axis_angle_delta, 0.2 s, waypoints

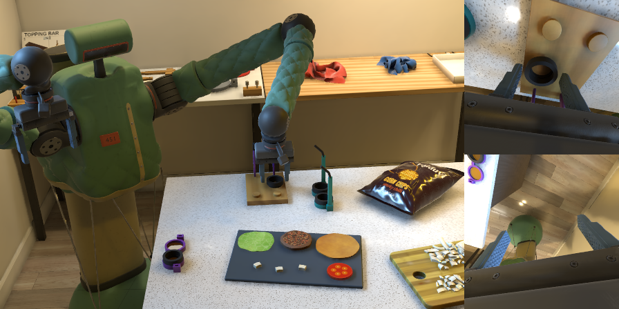R 635 -406 324, 0 0 -100, 0 -100 0, 110. L 704 226 43, -17 13 -98, -59 -81 0, 61. Base. Camera 1962 -821 936, -73 52 -44, 60 80 -6

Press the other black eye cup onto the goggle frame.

right position: 0.0 0.0 0.0; rotation: -0.66 -0.75 -0.05 0.1
left position: 0.0 0.0 -0.3; rotation: 0.09 -0.52 -0.85 0.6
base: 0.0 0.0 0.0
